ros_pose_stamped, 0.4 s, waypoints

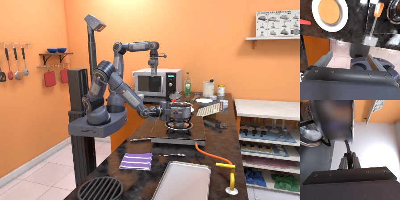R 615 -184 1052, 86 51 -7, -1 15 99, 14. L 363 259 1208, 0 0 -100, 0 -100 0, 110. Base. Camera 746 -1455 1430, -23 94 -24, 97 24 -1
right_pose: {position: {x: 0.6148, y: -0.1844, z: 1.0523}, orientation: {x: 0.319, y: 0.660, z: 0.567, w: 0.376}}
right_gripper: {position: 0.0138}
left_pose: {position: {x: 0.3629, y: 0.2591, z: 1.2082}, orientation: {x: 1.000, y: 0.000, z: -0.001, w: 0.000}}
left_gripper: {position: 0.1100}
base: {forward: 0.0000, left: 0.0000, turn_left: 0.000}

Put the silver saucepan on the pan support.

right_pose: {position: {x: 0.6140, y: -0.1856, z: 1.0451}, orientation: {x: 0.321, y: 0.655, z: 0.574, w: 0.372}}
right_gripper: {position: 0.0000}
left_pose: {position: {x: 0.3621, y: 0.2590, z: 1.2085}, orientation: {x: 1.000, y: 0.000, z: 0.000, w: 0.000}}
